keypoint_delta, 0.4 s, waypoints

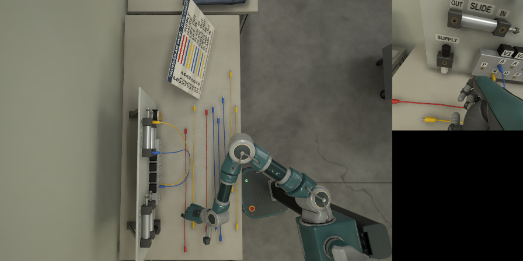R -23 1204 -348, -4 91 -41, -95 9 29, 12, tips 17 28 106, 17 66 108, 6 43 74, -9 40 66, -22 39 59. Camera 1320, 0 100 7, 100 0 0

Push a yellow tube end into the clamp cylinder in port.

R500568445521501506509499492t500500500i500500500m500500500r500500499l500500500
